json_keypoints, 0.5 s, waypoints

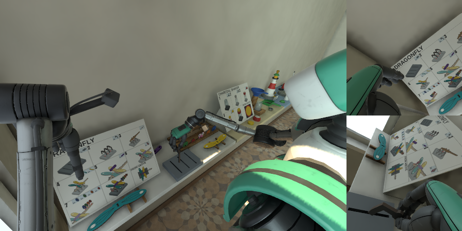R 516 -14 913, -1 11 -99, 33 94 10, 1, tips 15 39 125, 23 56 126, 6 55 125, -10 43 56, -22 42 51. L 410 427 1204, 0 0 -100, -100 0 0, 96, tips 15 12 123, 21 -106 124, 4 -106 125, -13 -107 122, -28 -104 102. Base. Camera 54 424 1498, 65 -56 -51, -63 -77 4
{"right": {"points": [517.8, -27.2, 1032.4, 512.9, -23.6, 912.1, 520.0, -3.6, 914.3], "thumb": [15.5, 38.8, 124.8], "index": [23.5, 55.5, 125.6], "middle": [5.9, 54.8, 125.3], "ring": [-9.9, 43.2, 55.6], "little": [-21.8, 41.6, 50.6]}, "left": {"points": [410.6, 427.1, 1323.5, 352.3, 426.9, 1203.7, 468.3, 426.8, 1203.4], "thumb": [15.0, 12.0, 123.1], "index": [21.1, -105.7, 124.2], "middle": [4.0, -106.2, 125.3], "ring": [-12.6, -106.9, 121.5], "little": [-28.2, -104.4, 102.2]}, "base": [0.0, 0.0, 0.000]}

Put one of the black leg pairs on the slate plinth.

{"right": {"points": [491.5, 13.1, 1017.3, 480.2, 12.2, 897.5, 480.7, 32.2, 898.9], "thumb": [16.4, 52.9, 119.9], "index": [23.0, 49.6, 123.5], "middle": [6.0, 49.4, 123.0], "ring": [-10.0, 43.4, 55.4], "little": [-21.1, 40.8, 51.1]}, "left": {"points": [410.6, 427.2, 1323.5, 352.3, 426.9, 1203.6, 468.3, 426.9, 1203.3]}}
